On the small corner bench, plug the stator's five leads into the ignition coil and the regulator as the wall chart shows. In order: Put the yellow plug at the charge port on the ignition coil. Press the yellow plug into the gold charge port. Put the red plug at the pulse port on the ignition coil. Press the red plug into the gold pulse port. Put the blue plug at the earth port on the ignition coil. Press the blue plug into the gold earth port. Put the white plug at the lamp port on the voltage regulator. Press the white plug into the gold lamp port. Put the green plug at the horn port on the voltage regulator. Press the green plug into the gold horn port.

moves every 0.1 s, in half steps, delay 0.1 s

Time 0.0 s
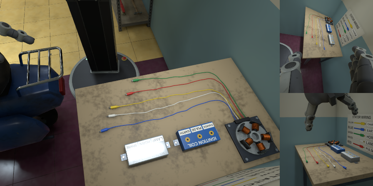C562 R420585328576560476505456410152t500408676i530590678m500590678r470590678e409468393

hold
Ri500503499r500503499
Ri500513494r500513494
Ri500520490r500520490
Ri500528482r500528482
Ri500522485r500522485
Ri500515489r500515489
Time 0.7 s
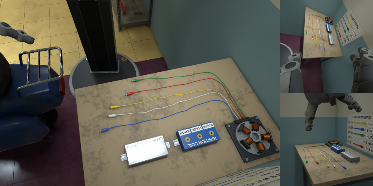C562 R420585328576560476505456410152t500408676i530609669m500590678r470609669e409468393

Ri500507494r500507494
hold
Rt500501500i500501499m500499500r500501499
R508510501500492504500t500509500m500491500
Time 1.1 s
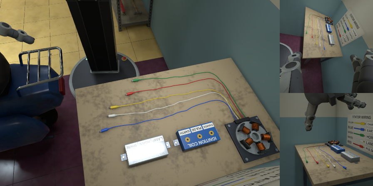C562 R420585328576560476505456410152t500407676i530622660m500590678r470622660e409468393

R522524502499480508500t500512500m500488500
R538538502497468512500t500511500m500489500
R547550503498458516500t500509499m500490499
R551556507496454517500t500508499m500489499
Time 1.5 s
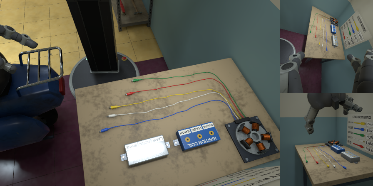C562 R425590329576564486521456412137t500418676i530622659m500578679r470622659e410470389

R551558509496450517500t500507500m500489500
R547556509496450517500t500506500m500488500
R543554508496450517500t500507500m500488500
R539552510494450517500t500508500m500488500
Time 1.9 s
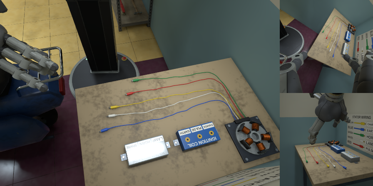C562 R435603331568573511556458429116t500426676i530623659m500566678r470623659e414475380

R537550508493450515500t500508500m500488500
R537548508495448513500t500509500m500488499
R535546507495448513500t500509500m500488494
R533544507493450513500t500509499m500488488e549522467
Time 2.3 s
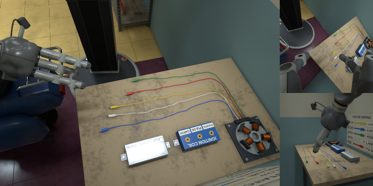C562 R443614334551580532583463459093t500434676i530623659m500551678r470623659e421481371

R531544505493448511500t500510500m500487484e553522469
R530542503495448511500t500510500m500489488
R530540501495448511500t500510499m500489493
R528538499495448511500t500511493m500490498
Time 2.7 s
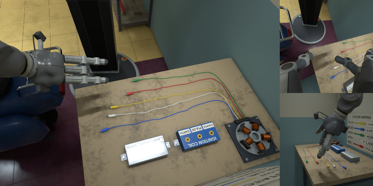C562 R450624335529585544595469497066t500445676i530623659m500534662r470623659e432486364

R528536497495448509500t500512488m500488499
R530536495495448509500t500512484m500489500
R529534493497448508500t500512487m500495500
R531532493497448508500t500509492m500496500
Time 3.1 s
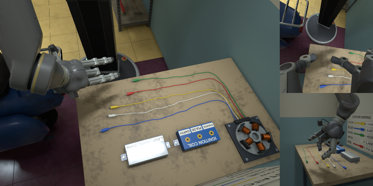C562 R455633335504588548590476536038t500460666i530623659m500521660r470623659e444492359

R533532493497448508500t500507497
R535530491497448506500t500506500m500498500
R535528489499448506500t500505501e570526499
R537526486499448508500t500507501
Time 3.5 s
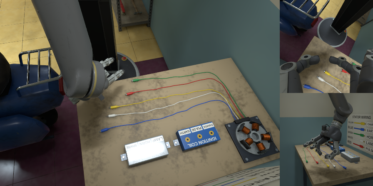C562 R462640333480588543569481570025t500470657i530623659m500518660r470623659e457498357

R541524486499448508500t500506500
R545524486499448508500t500506500
R547522485499446508500t500505500
R551522487499446508500t500500499m500499500
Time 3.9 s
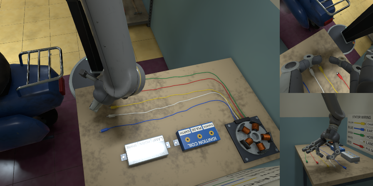C562 R471646329460586531537485592018t500476658i530623659m500517660r470623659e472504358

R553520487499448508500t500503498i500500499m500494497r500501499
R555518487501450508500t500503500i500502498m500499500r500502498
R555518489501450508500t500504499i500501499m500495498r500501499
R551516491501456506500t500502501i500505496m500503502r500503497
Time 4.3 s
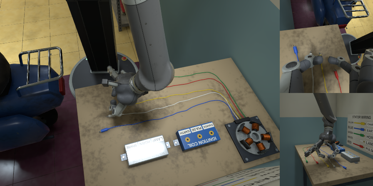C562 R482650326446583512499485599012t500479657i530620661m500514659r470622659e487510362

R542510496501466506500m500503501
R526506497498480504500r500504496
R510502499498492500500
hold
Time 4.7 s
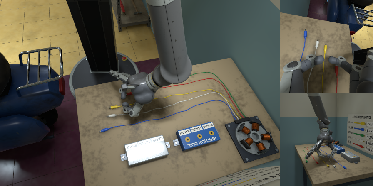C562 R491653324441581497474484595012t500481658i530624657m500516660r470622660e496514366

hold
R500500500
hold
hold
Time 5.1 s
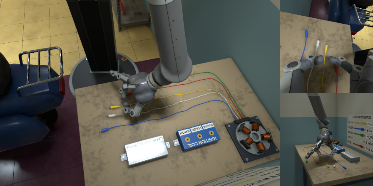C562 R492653324442581497473484595013t500481658i530625657m500517660r470622660e496514366

R486508499
R467520495
R457530494500500502500
R459536496
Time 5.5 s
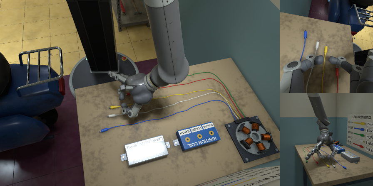C562 R488655324441581497473485595013t500481658i530625657m500517660r470622660e495515365

R472536497
R484532498
R492520499
hold
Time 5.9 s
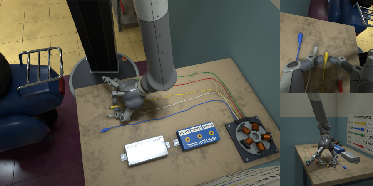C562 R482663323441580497473484595013t500481658i530625657m500517660r470622660e494520362

R498504502
Rt500499501
Rt500500501m500499500r500503497
Rt500505501m500495500
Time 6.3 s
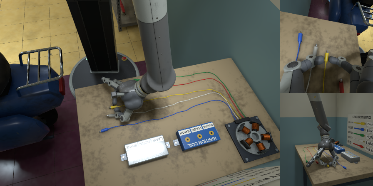C562 R482663323441581496473485595012t500482657i530625657m500517660r470622660e494520362

hold
R498504502m500495500
Rt500504500m500495500
Rt500503498i500498501m500492496r500503497
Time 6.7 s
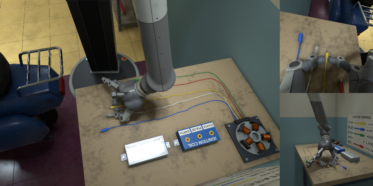C562 R482663322441581496473485595005t500485658i530625657m500514661r470621661e494520362

Rt500512492i500495504m500479486r500500499
Rt500519487i500493506m500468476r500496503
Rt500521486i500492506m500466474r500494505
Ri500492506r500495504
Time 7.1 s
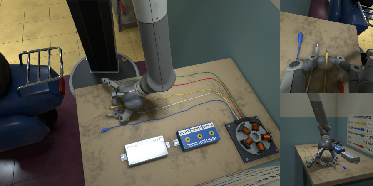C562 R482663322441581496473485595004t500486658i530621660m500513661r470617664e494520362

Ri500492506m500466473r500496503
Rt500521485i500492505r500495503
Ri500492505
Ri500492505r500496503
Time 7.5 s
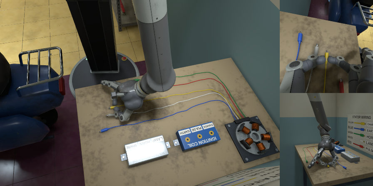C562 R482663323441581497473484595004t500486658i530611667m500513661r470613667e494520362

Ri500492505r500493505
Ri500492505
R500496502i500492504r500496502
R500486500
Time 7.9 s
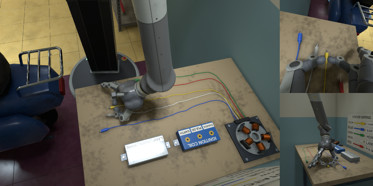C562 R482663323441581497473484595004t500486658i530602673m500513661r470611668e494521362

R506470497
R514456497498500498500i500497501m500465473
R531446491497504488500t500518488i500496502m500469478r500504498
R551436485495510474500t500515490i500492503m500474482r500502499
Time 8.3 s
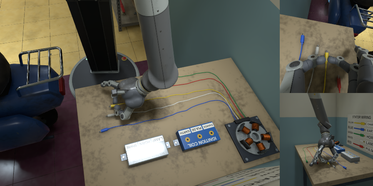C562 R483657322441581497473484595004t500486658i530596676m500513661r470602674e493515363

R566436479494516464500t500513492i500494502m500478485r500502498
R574444477494518458500t500512493i500498501m500480487r500501499
R578456476494520454500t500514491i500502499m500477484r500502498
R578464476491520453500t500516489i500504499m500474481
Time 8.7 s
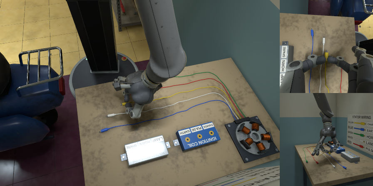C562 R497644318463593498480495598003t500486658i530589678m500513662r470602674e483502364

R578472476491520453500t500518488i500503499m500471478r500507496
R576476476493520450500t500520486i500503499m500468475
R576480476493518450500t500522484m500466472
R574486477491518453500
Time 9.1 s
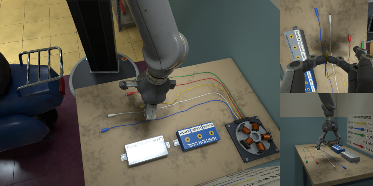C562 R516638313496600495496505600003t500486658i530593677m500513662r470604673e471495363

R574488477491518453500
R576490476491518451500
R576494476491520451500
R578496476491520451500
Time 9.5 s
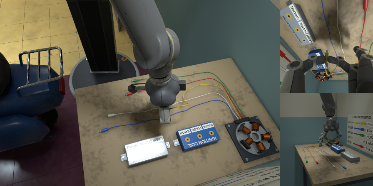C562 R533634308529595487512510599003t500486658i530594677m500513662r470606671e461496359

R582500476491518451500
R586506473491518451500
R592512471491518451500
R598520470491518453500e485614453
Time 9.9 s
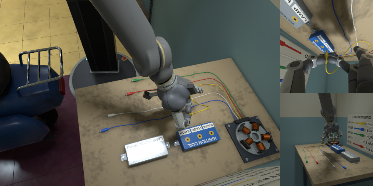C562 R552634302558578475530508595003t500486658i530594677m500513662r470606671e455506352

R590530471492516461500e498616462
R572538475495512472500e514604475
R553538483496506484500e515584484
R533536489
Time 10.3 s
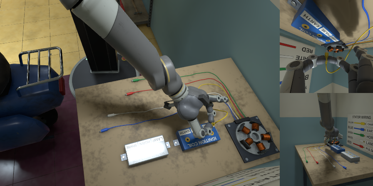C562 R572639296573558465542502591003t500486658i530594677m500513662r470606671e456528344

R518526494
Rt500521485m500467474
Rt500518488i500496501m500471479r500499500
Rt500514491i500494502m500476484r500497502
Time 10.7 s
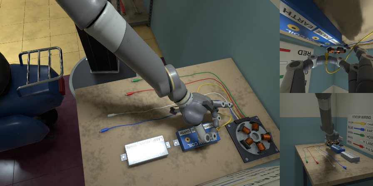C562 R576644294574556463543502590003t500486658i530594677m500513662r470606671e458537343

R498502500t500511493m500481488r500499501
Ri500500501r500503498
R500500500i500503499r500504497
hold
